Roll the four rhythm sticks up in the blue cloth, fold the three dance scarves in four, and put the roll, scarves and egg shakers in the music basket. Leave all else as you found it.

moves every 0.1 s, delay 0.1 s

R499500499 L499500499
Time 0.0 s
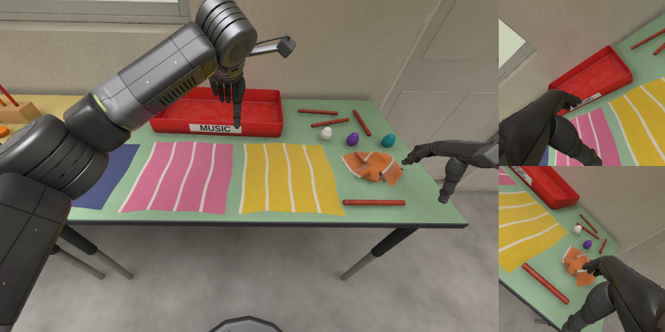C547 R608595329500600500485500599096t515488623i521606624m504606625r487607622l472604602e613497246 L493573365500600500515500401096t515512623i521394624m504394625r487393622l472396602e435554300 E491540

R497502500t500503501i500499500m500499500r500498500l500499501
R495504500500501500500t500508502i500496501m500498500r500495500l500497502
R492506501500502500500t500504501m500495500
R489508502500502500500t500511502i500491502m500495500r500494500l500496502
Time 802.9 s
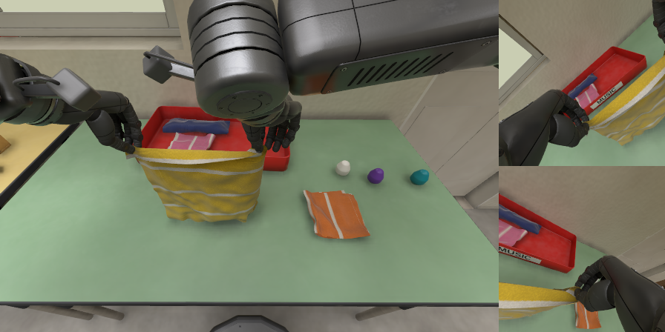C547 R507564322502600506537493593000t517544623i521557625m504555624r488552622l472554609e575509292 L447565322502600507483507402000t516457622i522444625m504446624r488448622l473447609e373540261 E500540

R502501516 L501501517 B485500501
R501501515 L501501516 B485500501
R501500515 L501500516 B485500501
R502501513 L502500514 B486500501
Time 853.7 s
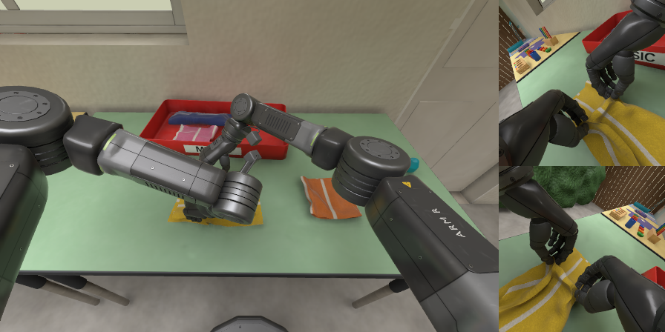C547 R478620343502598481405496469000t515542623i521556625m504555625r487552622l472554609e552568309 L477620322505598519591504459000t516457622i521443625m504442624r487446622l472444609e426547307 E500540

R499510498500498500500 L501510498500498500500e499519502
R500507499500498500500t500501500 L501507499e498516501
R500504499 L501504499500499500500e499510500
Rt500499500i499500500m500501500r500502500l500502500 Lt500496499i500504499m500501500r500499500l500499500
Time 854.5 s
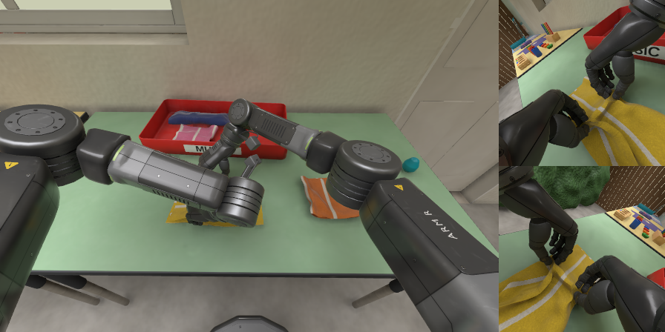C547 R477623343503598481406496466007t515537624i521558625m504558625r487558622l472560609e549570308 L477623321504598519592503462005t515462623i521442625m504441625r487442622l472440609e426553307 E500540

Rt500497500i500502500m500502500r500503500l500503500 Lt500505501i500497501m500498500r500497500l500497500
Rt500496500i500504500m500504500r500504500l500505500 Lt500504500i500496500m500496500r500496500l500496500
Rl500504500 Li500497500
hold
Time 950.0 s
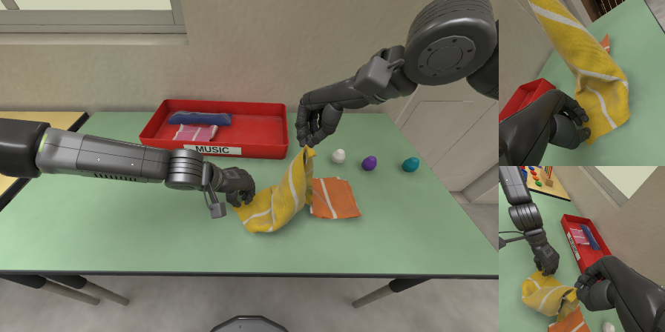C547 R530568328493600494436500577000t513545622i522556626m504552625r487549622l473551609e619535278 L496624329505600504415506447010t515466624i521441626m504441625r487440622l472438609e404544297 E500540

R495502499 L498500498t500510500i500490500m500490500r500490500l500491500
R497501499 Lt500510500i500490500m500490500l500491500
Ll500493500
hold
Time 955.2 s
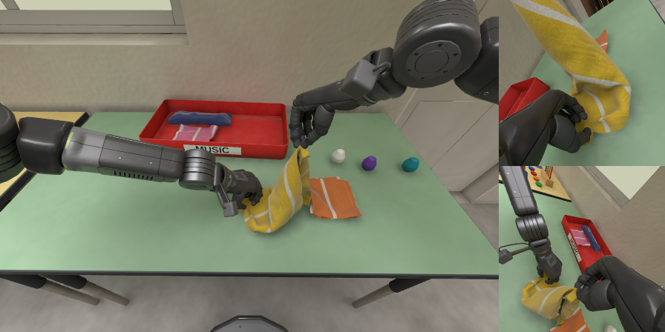C547 R528569328493600494436500577000t513545622i522556626m504552625r487549622l473551609e617534279 L500628331501600500415502447016t516466623i521437624m504434624r487437622l472435610e410546301 E500540

Lt500494499i500503500m500502500
L498504498500500500500i500503500m500502500r500501500l500501500
L498504499500500499500t500496499i500503500m500502500r500501500
L498504499501500499500t500497499i500503499m500502500r500502500l500502500
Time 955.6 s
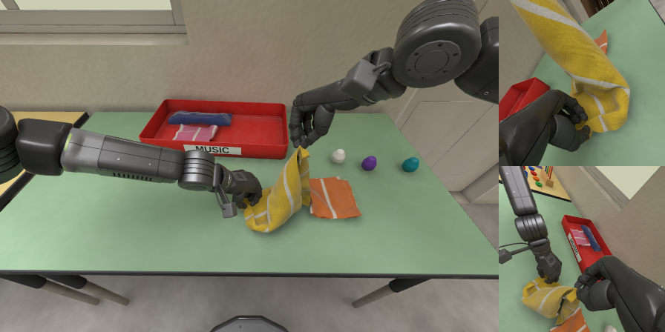C547 R528569328493600494436500577000t513545622i522556626m504552625r487549622l473551609e617534279 L500628330502600501415502447009t516462622i521439624m504436624r487438622l473437610e409546301 E500540

L499504498501500499500t500497499m500502500r500502500
Li500502500r500502500l500502500
L499503498500500499500
Lm500501501r500501500
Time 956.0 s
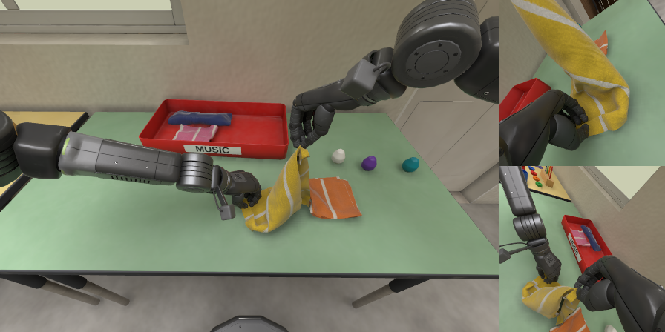C547 R528569328493600494436500577000t513545622i522556626m504552625r487549622l473551609e617534279 L500629330504600503415505447004t516459621i521442623m504438623r487441622l473439610e408548300 E500540

L499504499500500499500t500498500i500502500r500501500l500501500
L499504499m500502500
Lt500497500i500502500r500502500l500502500
Li500503499
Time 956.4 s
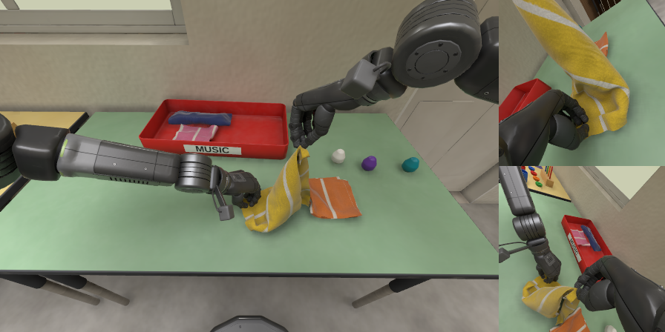C547 R528569328493600494436500577000t513545622i522556626m504552625r487549622l473551609e617534279 L500628330506600503415506448002t516459622i521442624m504440624r487442622l473440610e407549300 E500540

Lt500496499m500502500r500502500l500502500
Li500504499
hold
Lr500501500
L499504499t501495499i499504499m500502500l500501500
L499503499i499505499
Lt501494498r500501500
Li500506498m500503499r500502500l500502500
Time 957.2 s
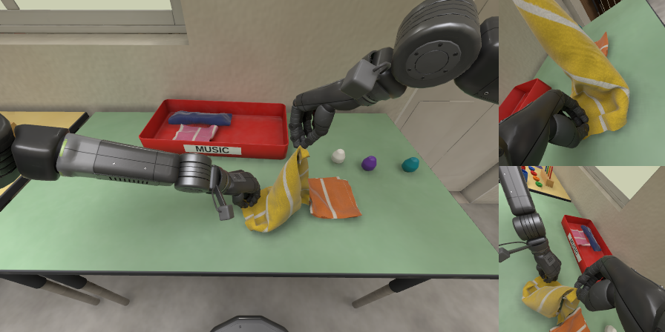C547 R528569328493600494436500577000t513545622i522556626m504552625r487549622l473551609e617534279 L500628330505600503415506448001t516458622i521443625m504441624r487445622l473443610e407548300 E500540

Lt501493497
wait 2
L499501499
L499502499
L499502499t501494498
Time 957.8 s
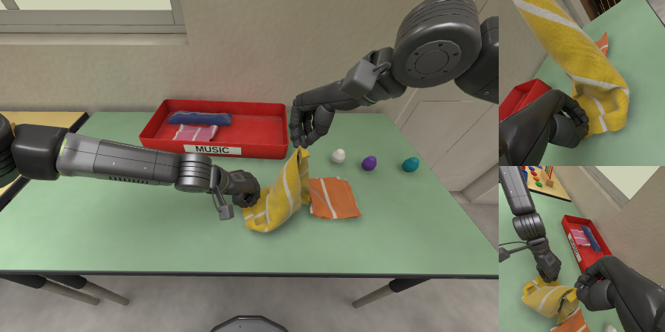C547 R528569328493600494436500577000t513545622i522556626m504552625r487549622l473551609e617534279 L500628330505600503415506448000t516456621i521444624m504443624r487447622l473445610e407548300 E500540

hold
L499501499
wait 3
L500500499
L500499499
L500498499
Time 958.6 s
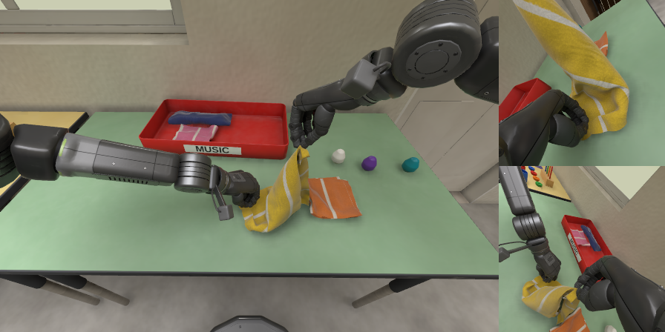C547 R528569328493600494436500577000t513545622i522556626m504552625r487549622l473551609e617534279 L499628330505600503415506447000t516455621i521445624m504444624r487447622l473445610e407548300 E500540

L500497499
L500495499
L500493500
L500491500
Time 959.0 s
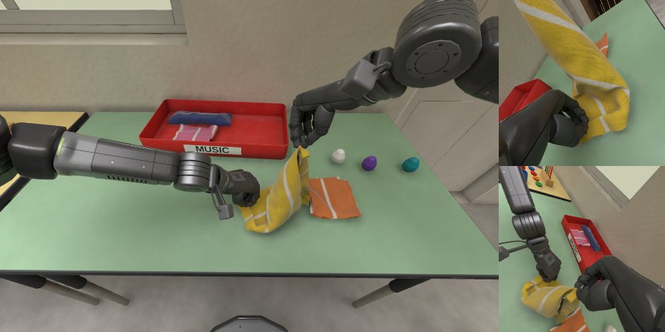C547 R528569328493600494436500577000t513545622i522556626m504552625r487549622l473551609e617534279 L499627330505600503415506447000t516455621i521445624m504444624r487447622l473445610e407547299 E500540

L500489499
L499489499t499505504i500501502m500502502r500505500l500506500
Lr500503500l500503500
Lt500503503i500503501m500502501r500502500
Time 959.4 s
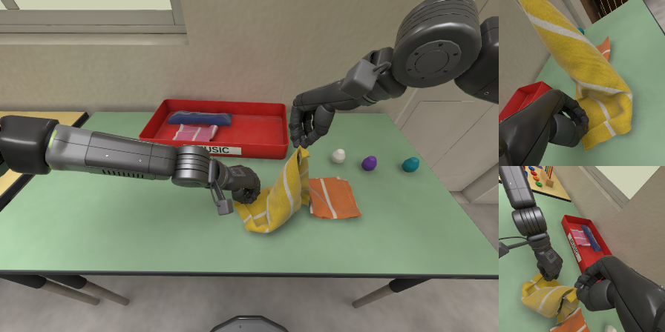C547 R528569328493600494436500577000t513545622i522556626m504552625r487549622l473551609e617534279 L499623330505600503415506447000t515455622i521445625m504444624r487447622l472445610e407544299 E500540

L500501499m500501500
Lt501493498i500505498m500502499
Lt501494498r500499500l500499500
L499500500t500499499i500500499m500499500r500497500l500497500
L499500500500499501500t500505500i500496500m500496500r500493500l499493500
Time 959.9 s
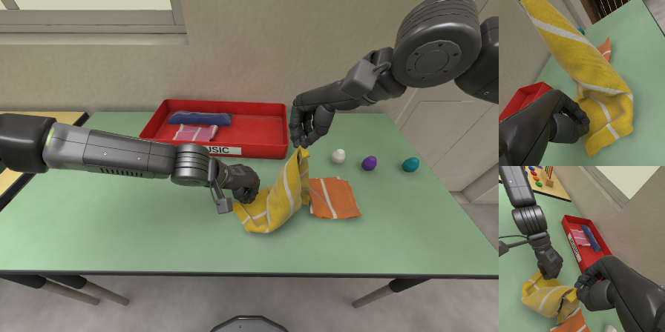C547 R528569328493600494436500577000t513545622i522556626m504552625r487549622l473551609e617534279 L499622330505600503415506447000t515457624i521447625m504447625r487449622l473447610e407544299 E500540

Lt500508500i500494500m500493500r500492500l499491500
L499501499500499501500m500495500l500494500
L499501499499499501500t500508500i500493500m500493500r500493500l500493500
L499501499499499501500m500496500r500496500l501496500
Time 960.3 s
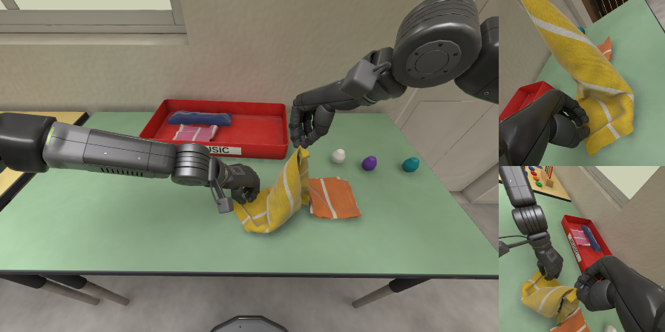C547 R528569328493600494436500577000t513545622i522556626m504552625r487549622l473551609e617534279 L499622330504600502416505446008t515464624i521442625m504441625r487441622l472439609e407543299 E500540

L499501500499498501500t500508500i500493500m500493500r500493500l500493500
Lt500504500i500496500m500496500r500496500l500496500
L499501499500499501500t500507500i500493500m500493500r500493500l500493500
L499501499500499501500t500504500i500496500m500496500r500496500l500496500
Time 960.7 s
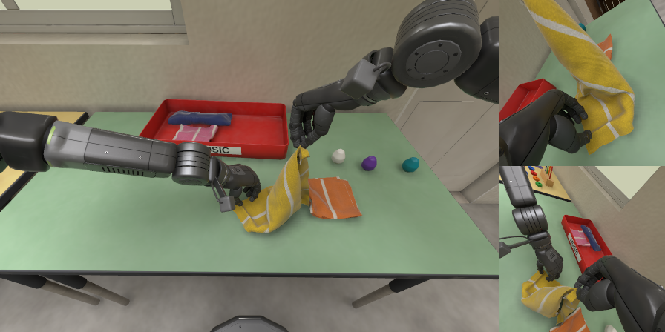C547 R528569328493600494436500577000t513545622i522556626m504552625r487549622l473551609e617534279 L499622330503600501417503445021t515471624i521435625m504435625r487435622l472432610e407543299 E500540

L499502499500499501500t500508500i500492500m500493500r500493500l500493500
L500502500499499501500t500504500i500496500m500496500r500496500l500496500
L500502499499499501500t500508500i500493500m500493500r500493500l500493500
L500503499500499501500r500495500
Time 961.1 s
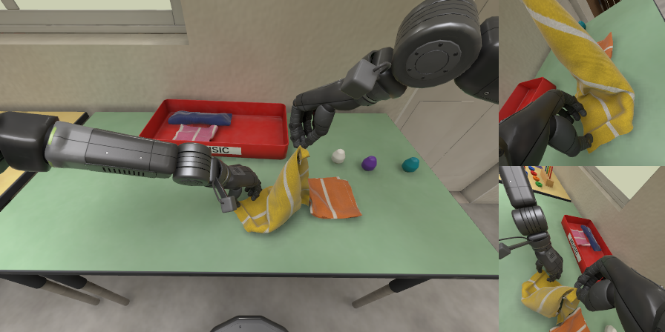C547 R528569328493600494436500577000t513545622i522556626m504552625r487549622l473551609e617534279 L498623330501600500418501443035t515478624i521428625m504428625r487427622l472425610e408543299 E500540

L499505499
L499507499
L500508500
L500508500
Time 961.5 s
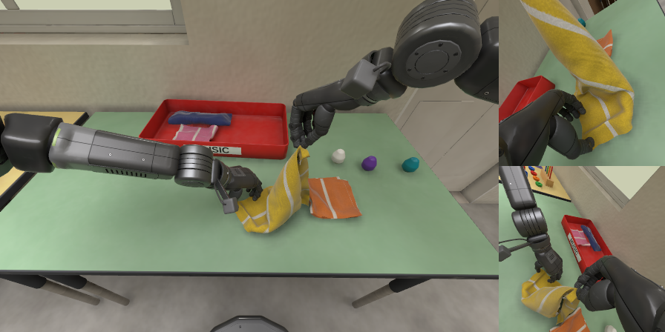C547 R528569328493600494436500577000t513545622i522556626m504552625r487549622l473551609e617534279 L498625330500600501418501443045t515483624i522424625m504423625r487423622l472421610e408545300 E500540

L500506499
L499504499
hold
hold
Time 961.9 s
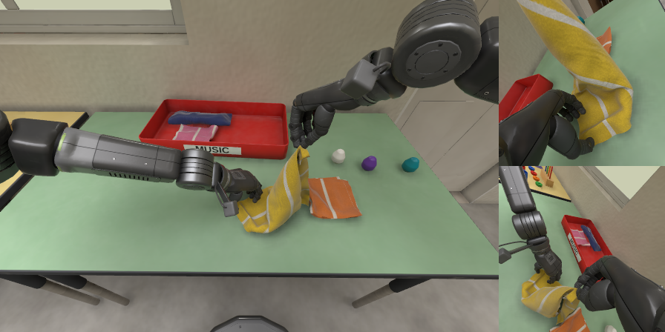C547 R528569328493600494436500577000t513545622i522556626m504552625r487549622l473551609e617534279 L498627330500600501418501443045t515483624i522424625m504423625r487423622l472421610e408546300 E500540

L500501500
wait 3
L500501499
L500503499
L500504499
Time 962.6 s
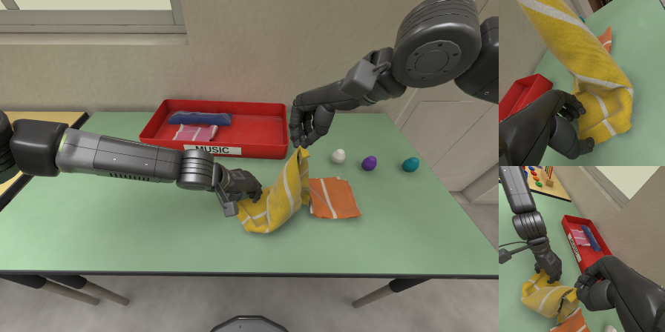C547 R528569328493600494436500577000t513545622i522556626m504552625r487549622l473551609e617534279 L498627330500600501418501443045t515483624i522424625m504423625r487423622l472421610e408546300 E500540

L500505499
L500504499
L499505499i499500500
Lt501499501m500500501
hold
Li500499501
L499505499t502499500
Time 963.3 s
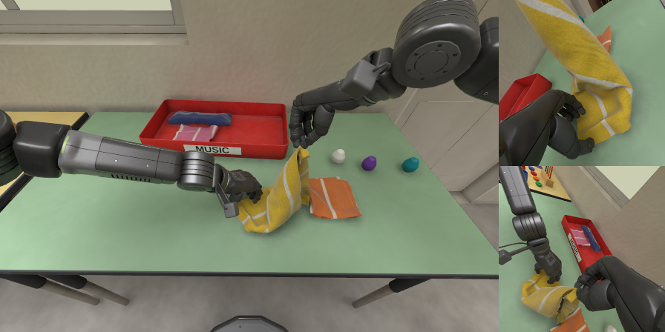C547 R528569328493600494436500577000t513545622i522556626m504552625r487549622l473551609e617534280 L498628330500600501418501443045t514484624i521424625m504424625r487423622l472421610e409547301 E500540

hold
L499505499m500499500
Li500500499
Lt501499500
hold
Lt501497500i500501500m500501500r500502500l500501500
L499504499t501495500r500506500l500505500
Lt501491499i500504500m500502500
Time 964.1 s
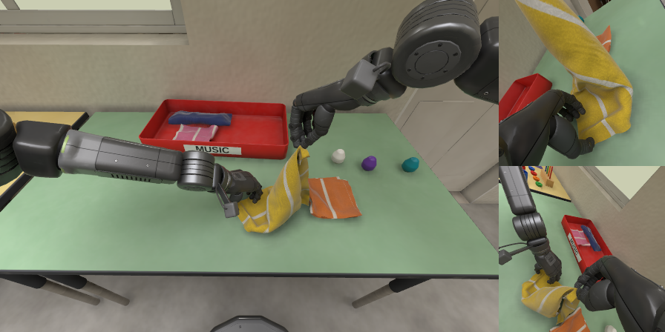C547 R528569328493600494436500577000t513545622i522556626m504552625r487549622l473551609e617534280 L498628330500600501418501443044t515483624i521424625m504424625r487425622l473422610e409547300 E500540

Lt501491499m500502500l500504500
Lt501492499i500504500m500503500r500502500l500503500
Lt500495500i500504500m500503500r500502500l500503500
Lt500496500i500504500m500503500r500503500l500503500
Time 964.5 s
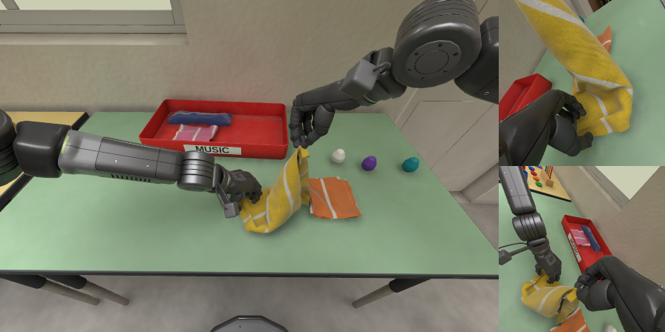C547 R528569328493600494436500577000t513545622i522556626m504552625r487549622l473551609e617534279 L498628330501600501418501443032t516474623i521428625m504426625r487429622l473427610e408547300 E500540

L499505499t500496500i500504500m500503500r500503500l500503500
L499505499500500500500i500504500m500503500r500503500l500503500
Lt500496500m500503500r500503500l500503500
L498504499i500503500m500503500r500503500l500503500
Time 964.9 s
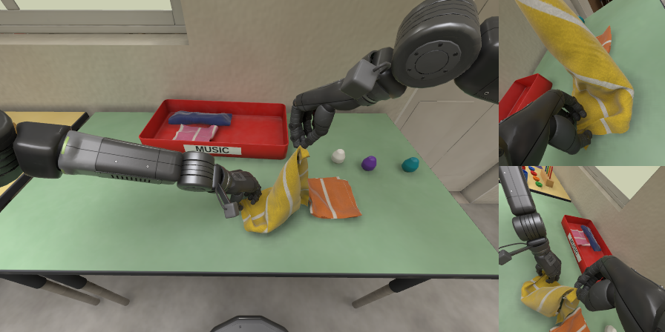C547 R528569328493600494436500577000t513545622i522556626m504552625r487549622l473551609e617534280 L499628330501600501418501443025t516471623i521432625m504430625r487433622l472431610e408548300 E500540

L498504499500500500500t500496499i500503499m500503500r500503500l500503500
Lt500497499i500503499m500503500r500503500l500503500
Li500503500m500503500r500503500l500503500
L499504499500500499500t500498500
